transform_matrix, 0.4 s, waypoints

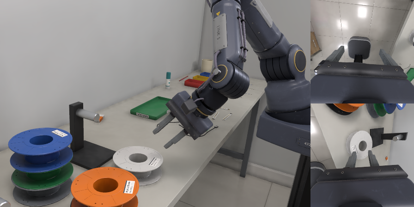R 468 -411 132, 9 -63 -77, -3 -78 63, 36. L 445 -26 305, 0 0 -100, 0 -100 0, 110. Camera 1078 -116 452, -83 -45 -32, -49 87 7
right matrix: 0.995 -0.030 0.092 0.468 0.035 -0.776 -0.630 -0.411 0.090 0.631 -0.771 0.132; gripper: 0.036
left matrix: 1.000 0.000 -0.002 0.445 0.000 -1.000 0.002 -0.026 -0.002 -0.002 -1.000 0.305; gripper: 0.110

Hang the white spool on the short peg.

right matrix: 1.000 -0.008 0.028 0.468 0.019 -0.572 -0.820 -0.371 0.023 0.820 -0.572 0.088
left matrix: 1.000 0.000 -0.001 0.445 0.000 -1.000 0.001 -0.026 -0.001 -0.001 -1.000 0.305
